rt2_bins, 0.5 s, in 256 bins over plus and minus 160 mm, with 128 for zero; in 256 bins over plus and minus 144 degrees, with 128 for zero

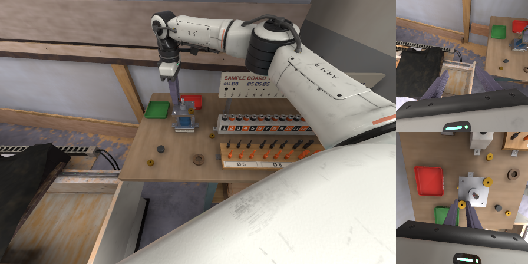R 615 -164 135, 0 0 -100, -84 55 0, 23. L 449 310 325, 49 -9 -87, -17 -99 1, 85. Base. Head -26 50. Camera 139 -34 489, 57 -29 -77, -45 -90 0

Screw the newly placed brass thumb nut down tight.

0 128 128 128 128 128 129 187 128 128 128 128 128 128 87 128 128 128 128 128
